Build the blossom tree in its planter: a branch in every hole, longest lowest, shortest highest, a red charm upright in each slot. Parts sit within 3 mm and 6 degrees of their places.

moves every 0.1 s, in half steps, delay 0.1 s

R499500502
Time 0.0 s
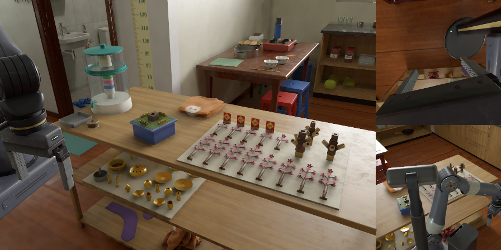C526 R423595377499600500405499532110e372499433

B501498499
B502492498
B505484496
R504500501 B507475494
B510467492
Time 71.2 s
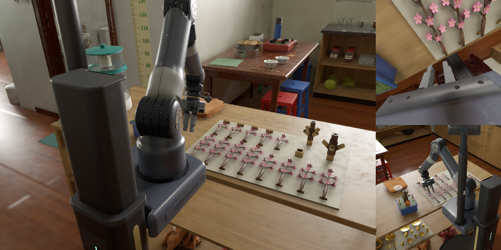C526 R500646524487590458579484441025e496523503

R515518486498490499500
hold
hold
hold
hold
hold
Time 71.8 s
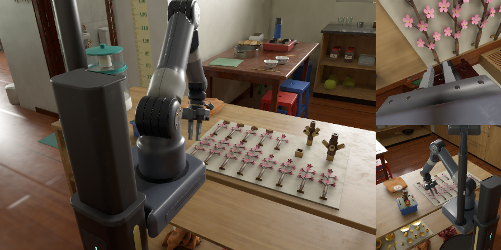C526 R505652520491588454585483450025e498526505

R498498499
hold
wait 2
R498516492
R499532484
R499540484
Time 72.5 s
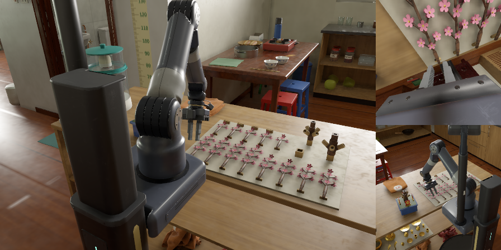C526 R504652520491589454585483450025e498527506

R500540486
R501536488
R500530493
R499526497
R501522498
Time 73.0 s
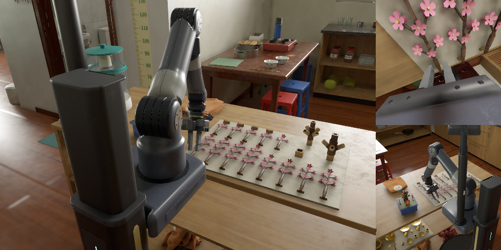C526 R504663516491588454585483450025e500533511

R501512498
hold
hold
R499498497501500498475
hold
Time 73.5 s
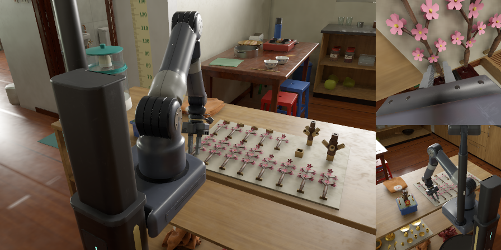C526 R504667516491588454585483450025e500536512

R501500498500500500500
R501500498
hold
hold
R499480497
R497458501
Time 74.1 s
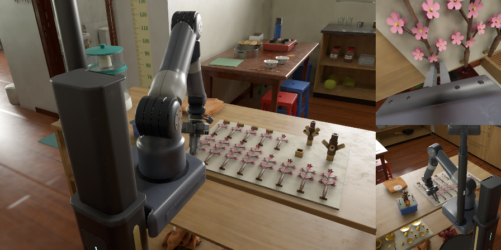C526 R504667516491589455585483450011e500536512

R489442512501498498500
R477434526504496498500
R459422545508492496500
R446412560511490495500
R438408569515486493500
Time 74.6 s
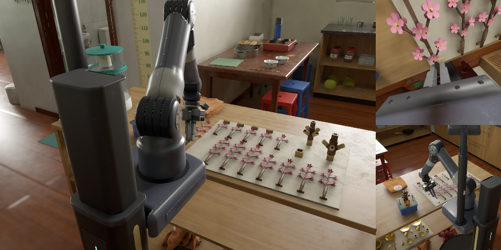C526 R499650522495590457586483453011e493524505

R438414572520482492500
R435414577523480492500
R437416578525478493500
R434416581527478492500
R434418581529476493500
